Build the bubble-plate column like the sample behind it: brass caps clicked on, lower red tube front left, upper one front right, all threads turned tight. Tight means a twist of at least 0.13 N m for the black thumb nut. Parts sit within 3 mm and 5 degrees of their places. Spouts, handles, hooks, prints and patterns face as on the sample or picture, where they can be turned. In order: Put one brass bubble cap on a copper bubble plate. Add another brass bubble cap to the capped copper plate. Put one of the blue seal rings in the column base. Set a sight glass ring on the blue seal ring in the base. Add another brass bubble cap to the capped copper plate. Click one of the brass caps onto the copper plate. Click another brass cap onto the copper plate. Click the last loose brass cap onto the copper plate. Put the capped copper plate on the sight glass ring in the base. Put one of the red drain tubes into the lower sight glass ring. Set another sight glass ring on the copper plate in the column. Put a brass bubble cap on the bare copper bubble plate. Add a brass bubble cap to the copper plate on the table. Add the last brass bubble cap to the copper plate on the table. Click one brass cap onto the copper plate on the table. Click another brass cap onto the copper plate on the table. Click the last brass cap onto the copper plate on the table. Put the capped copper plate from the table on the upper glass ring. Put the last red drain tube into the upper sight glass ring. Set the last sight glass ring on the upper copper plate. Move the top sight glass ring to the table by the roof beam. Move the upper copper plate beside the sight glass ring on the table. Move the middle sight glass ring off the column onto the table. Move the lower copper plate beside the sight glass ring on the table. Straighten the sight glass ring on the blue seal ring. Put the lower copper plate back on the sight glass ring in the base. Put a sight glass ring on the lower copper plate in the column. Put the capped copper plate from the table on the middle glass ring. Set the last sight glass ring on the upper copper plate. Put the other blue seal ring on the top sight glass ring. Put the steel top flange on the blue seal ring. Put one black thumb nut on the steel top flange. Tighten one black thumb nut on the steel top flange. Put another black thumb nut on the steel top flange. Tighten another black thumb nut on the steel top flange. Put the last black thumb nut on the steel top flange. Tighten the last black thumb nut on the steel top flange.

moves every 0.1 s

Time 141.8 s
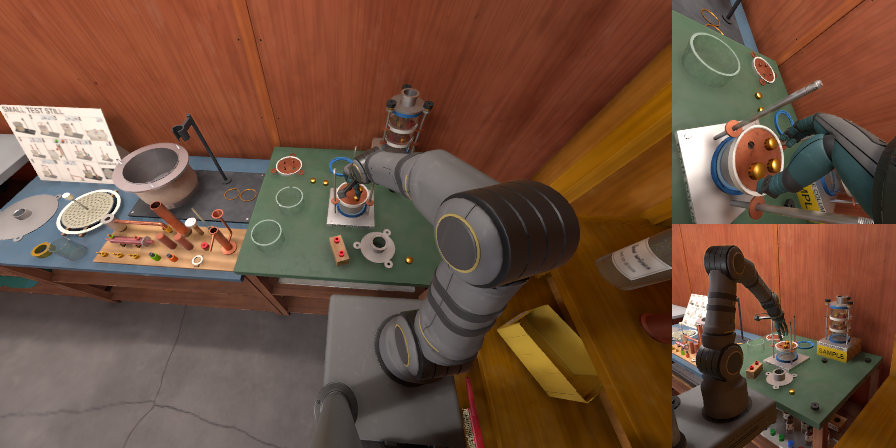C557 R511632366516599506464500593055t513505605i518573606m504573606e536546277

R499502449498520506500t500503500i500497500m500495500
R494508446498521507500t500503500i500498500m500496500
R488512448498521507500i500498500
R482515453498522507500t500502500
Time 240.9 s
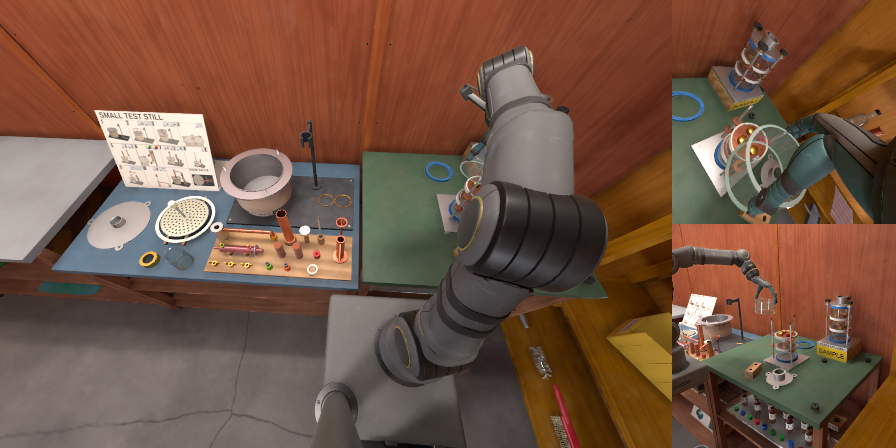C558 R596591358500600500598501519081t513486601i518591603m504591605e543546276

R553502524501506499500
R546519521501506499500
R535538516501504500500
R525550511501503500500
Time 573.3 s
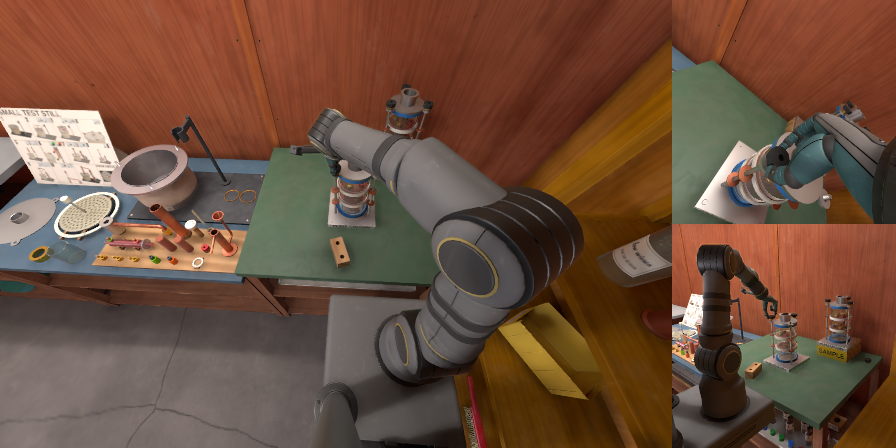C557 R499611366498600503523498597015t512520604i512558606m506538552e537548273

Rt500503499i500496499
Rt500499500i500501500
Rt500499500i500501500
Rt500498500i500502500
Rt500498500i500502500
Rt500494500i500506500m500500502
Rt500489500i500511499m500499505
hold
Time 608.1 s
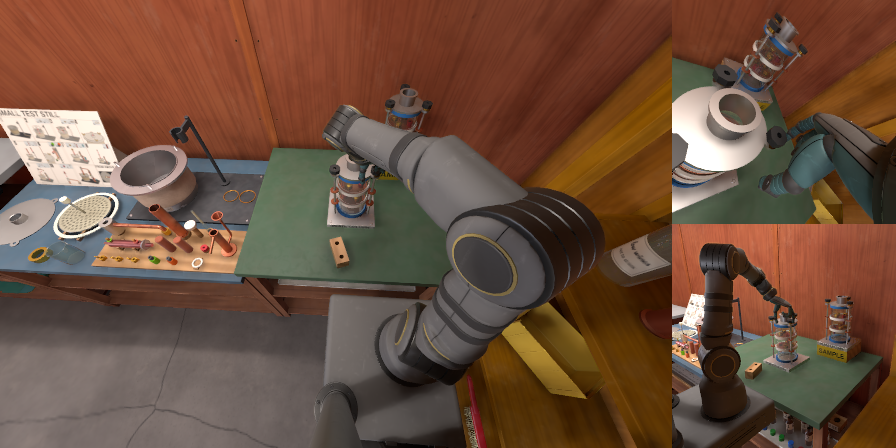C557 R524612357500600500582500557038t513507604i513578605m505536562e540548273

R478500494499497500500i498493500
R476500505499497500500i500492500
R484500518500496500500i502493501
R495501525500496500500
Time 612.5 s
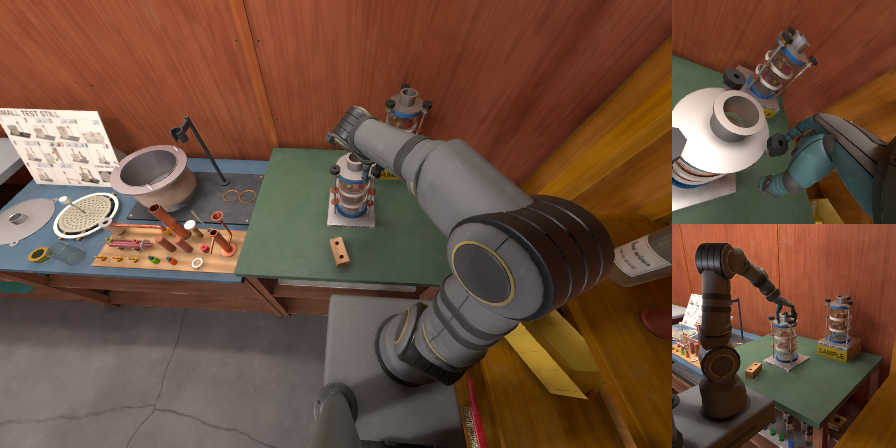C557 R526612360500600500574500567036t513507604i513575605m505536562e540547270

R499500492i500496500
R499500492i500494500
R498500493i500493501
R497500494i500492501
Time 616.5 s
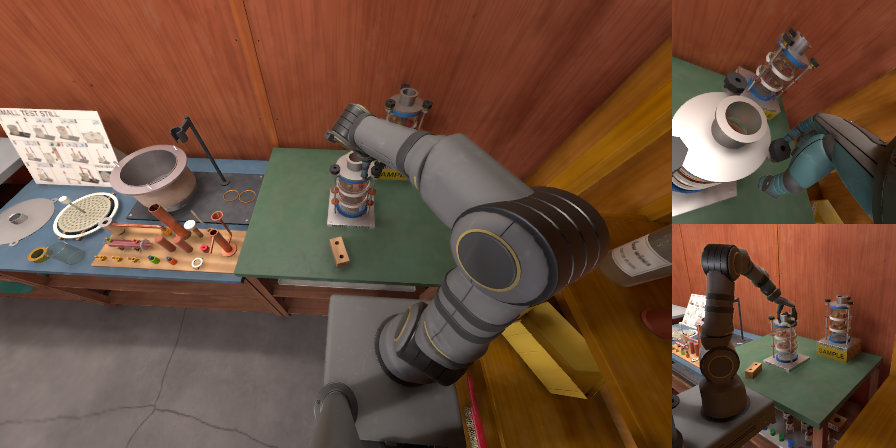C557 R526612362500600500574500567035t513507604i512573605m505536562e542548274

R506500499
R504500500
hold
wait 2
R502500503t500503500i500495500
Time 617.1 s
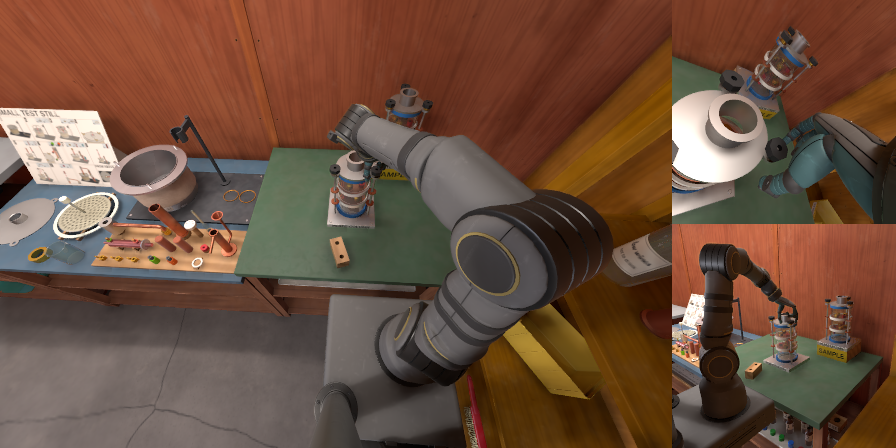C557 R527612362500600500574500567034t513507604i512571605m505536562e542548273

R502500506t500504500i500494500
R503500508t500504500i500494500
R502500507t500505500i500495500
R502500505i500495500
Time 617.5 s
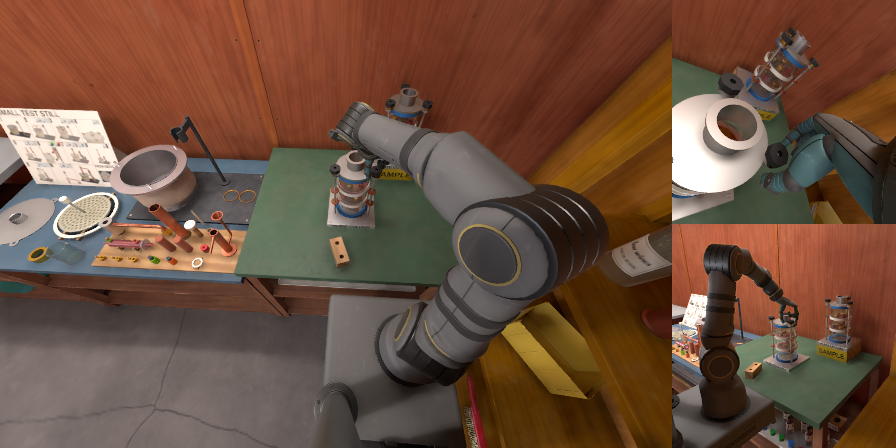C557 R528612364500600500574500567027t513511604i512565605m505536562e543548275

Rt500504500
Rt500504500i500496500
Rt500504500i500496500
Rt500504500i500496500
Rt500504500i500501500
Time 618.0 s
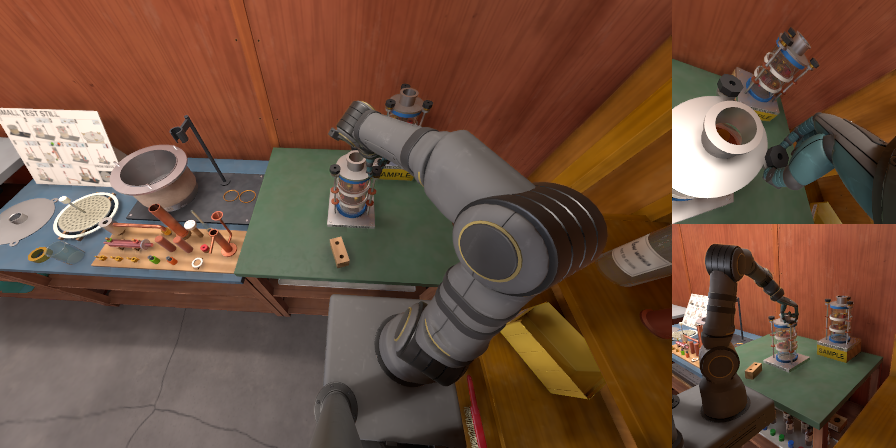C557 R528612364500600500574500567017t513518604i512560605m505536562e543548275

Rt499504500
Rt499504500
Rt500504500
Rt501500500i500499500
Rt501507499i501492499m500500499
Rt501509497i502490498m500500497
Rt500508498i501493499
Rt501509498i501492499m500500497
Rm500500497
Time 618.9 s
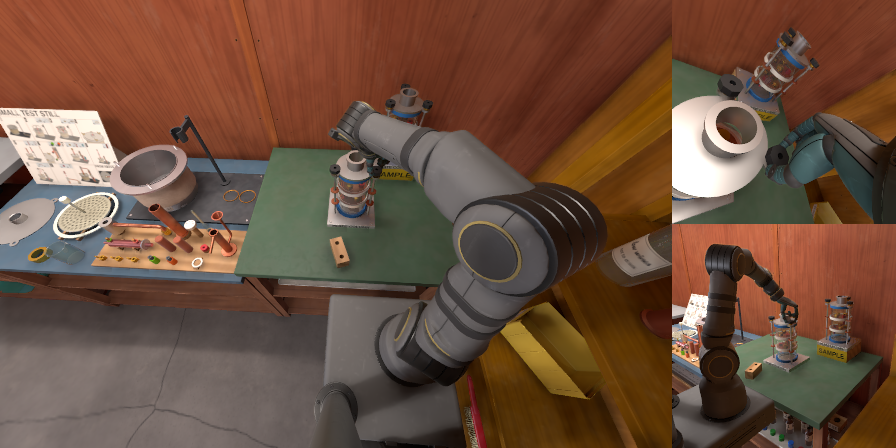C557 R528612364500600500574500567014t513522604i513559605m505536558e543548275

Ri501491498
Rt501510498m500500497
hold
Ri501491498m500500497
Rt502511498
Ri501490498m500501498
R501500500500502500500t502512497
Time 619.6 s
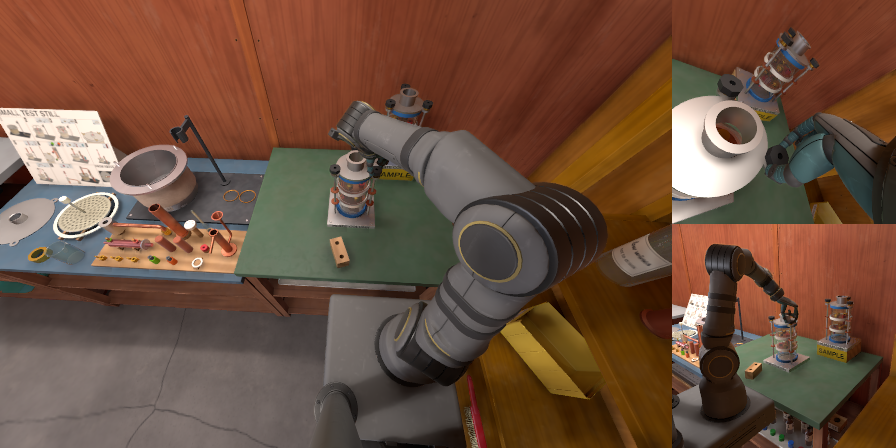C557 R528612364500600500574500567014t513522604i513559605m505537553e543548275

R501500500500510500500i501489498m500501499
R501500501500519500500i501488497
R501500501500526500500t502513496i501487496
R501500500500527500500t503515496i501485496
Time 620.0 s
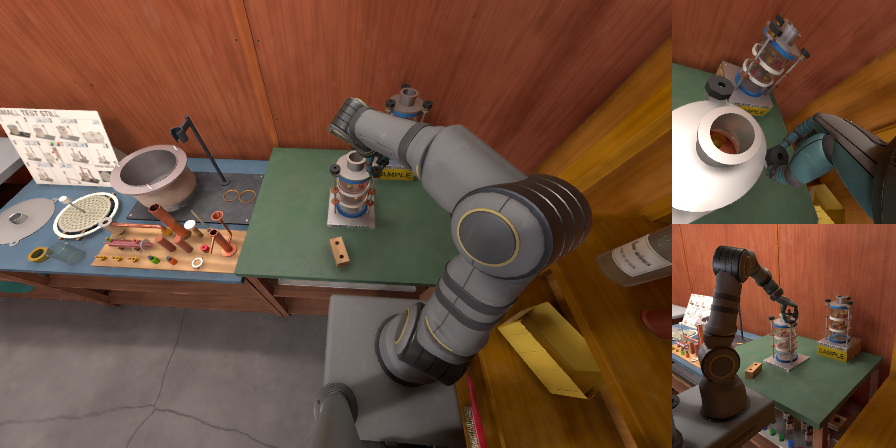C557 R528612364500600500585500553014t511522604i513559605m505538553e545550281

R501500500500522500500t505518495i501484496
R501500499499516500500t506519494i502483495
R501500500500496500500
Rt508519494
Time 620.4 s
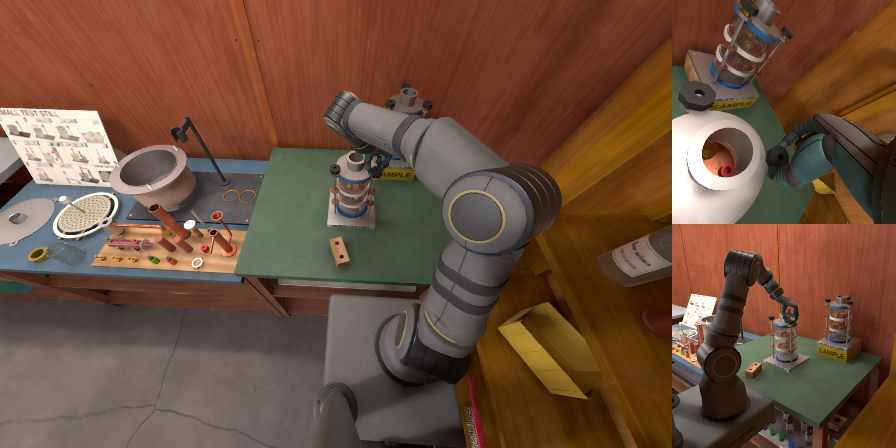C557 R528612364500600500593500536013t509522604i514558605m505538553e545552286

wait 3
Rt504512497i500489497
Rt501503500i500497500
Rt500499500i500501500
Rt500499500i500501500
R501500500t500499500i500502500
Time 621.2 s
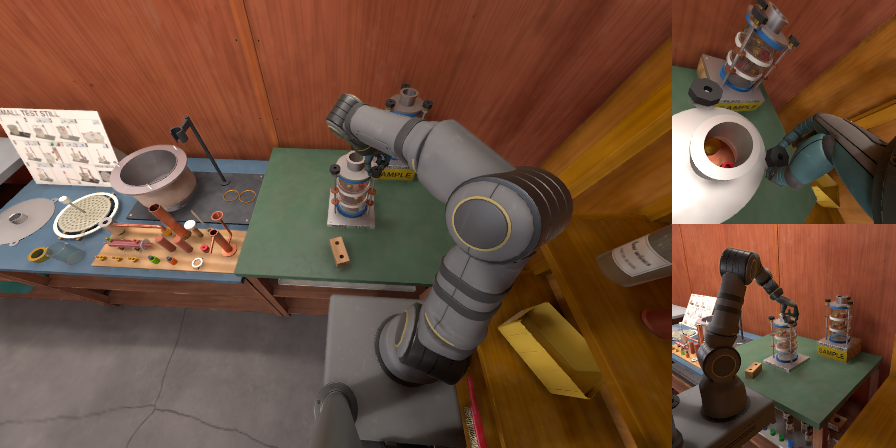C557 R528612364500600500591500543017t510519604i514561605m505538553e545551284

Rt500498500i500502500
Rt501496500i501504500
hold
Rt501496500i499501500m500499503
Rt501498500m500499506
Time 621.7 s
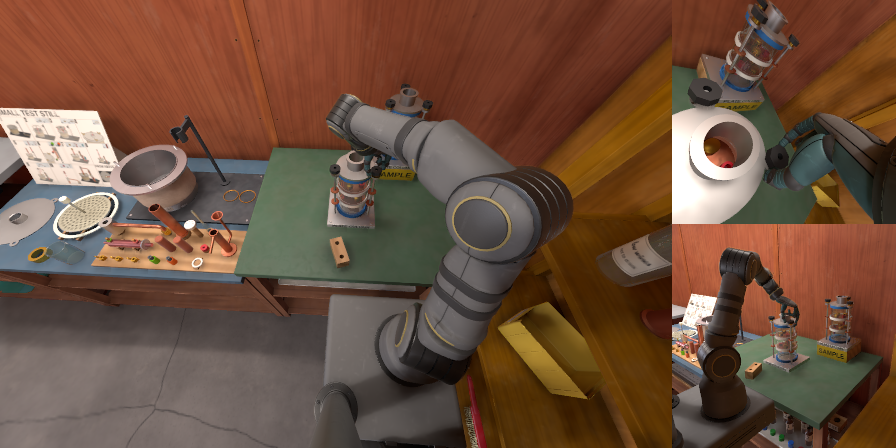C557 R528612364500600500591500542022t511515604i514564605m505537554e545551284

R501499500500498500500i498500500m500498506
R501499500500493500500t501499500m500500505
R501499500500488500500m500500504
R500500500500487500500m500501503
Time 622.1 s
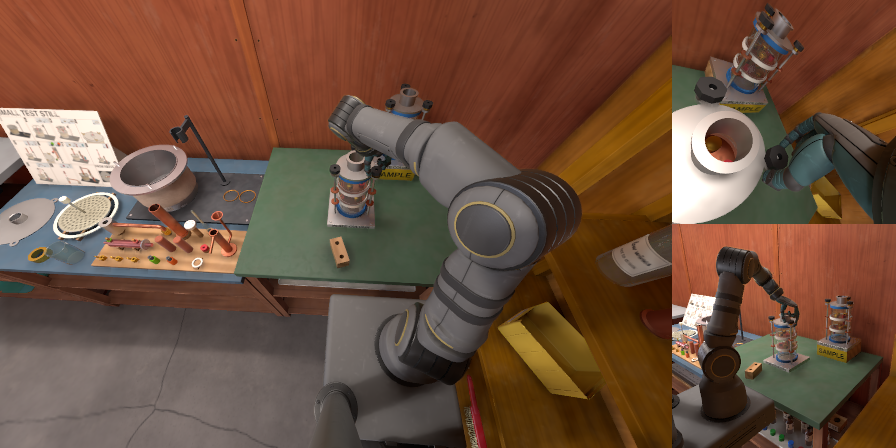C557 R528612364500600500586500550023t512515604i513564605m505536561e545550282

R500500500500489500500
R501500500500493500500m500500501
hold
hold
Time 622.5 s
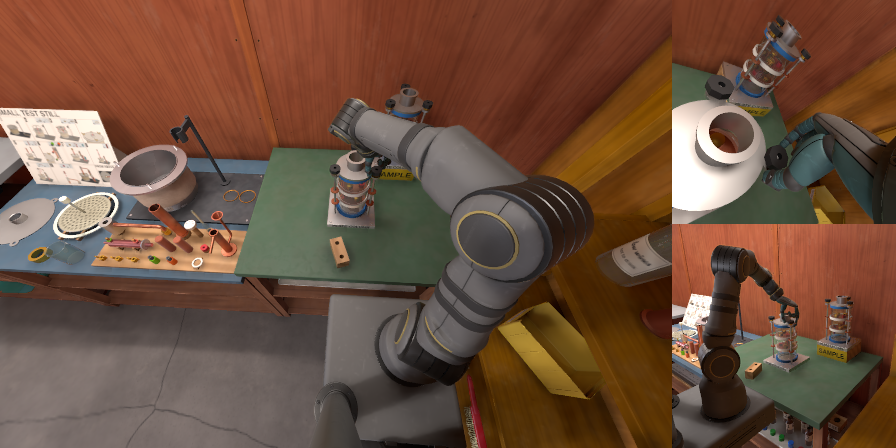C557 R528612364500600500582500557023t512514604i513564605m505536562e544549279

hold
Rt501504500i500496500
Rt501505500i500495500
Rt500505500i500495500
Rt500504500i500495500
Rt500504500i500499500
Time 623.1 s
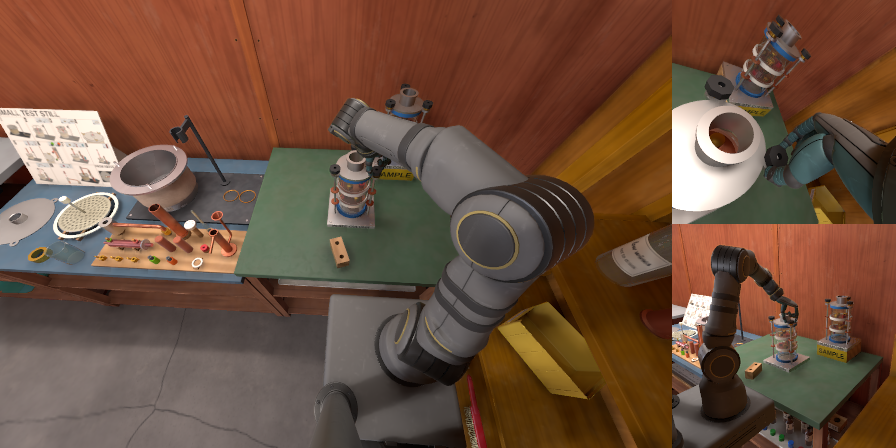C557 R528612364500600500582500557015t513520605i513559605m505536562e544549279

Rt500501500
Rt501505499i501493498
Rt501512497i502485496m500500498
Rt502518495i503480494m500500497
hold
Rt501518495i502481494m500500497
Rm500500497
hold
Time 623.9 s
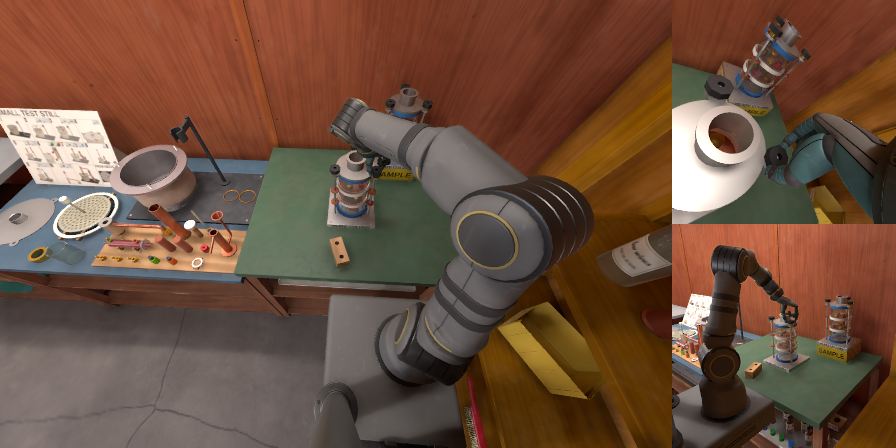C557 R528612364500600500582500557013t512521604i513557605m506536558e544549279

Rt502518494m500500497
hold
hold
Rm500501498
hold
R500499500
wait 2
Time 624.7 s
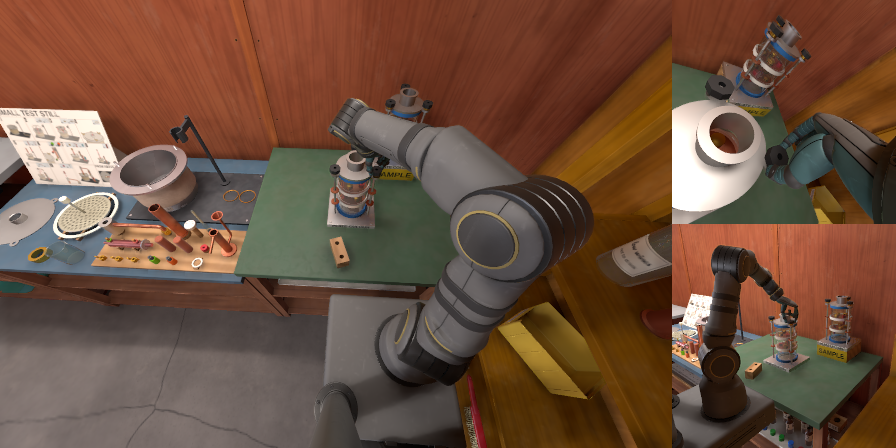C557 R528612364500600500582500557013t512522604i513558605m506537553e544549279

R500499499500509500500
R500499499500518501500
R500499500500525501500
R500499500500526500500t504517495m500501499
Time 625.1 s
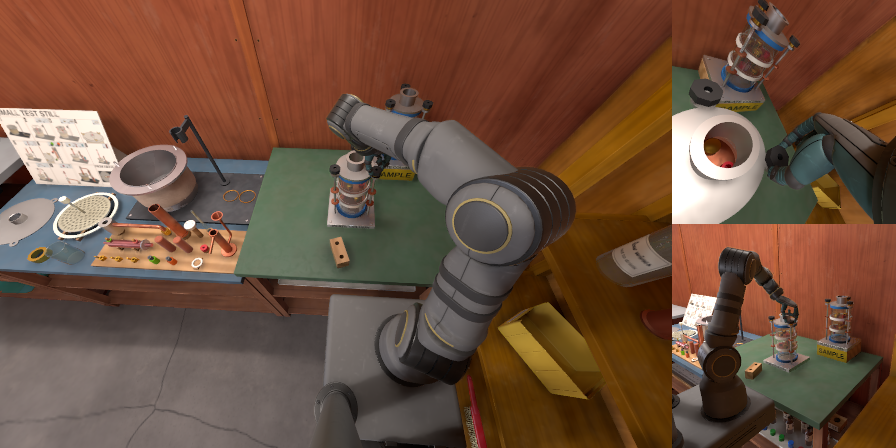C557 R528612364499600501592500540013t509522604i514558605m506537553e544551283

R501499499499526500500
R501499498499526500500t509517496
R500499499500498500500
R500499499t512518495
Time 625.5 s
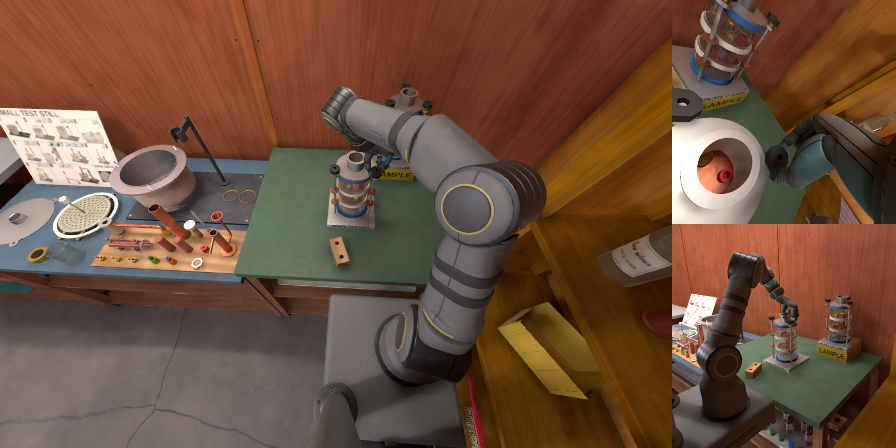C557 R528612364500600500597500525014t508522604i513558605m506538552e544554290

hold
hold
hold
R500500501500500500500
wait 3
R500500501
Rt509518494
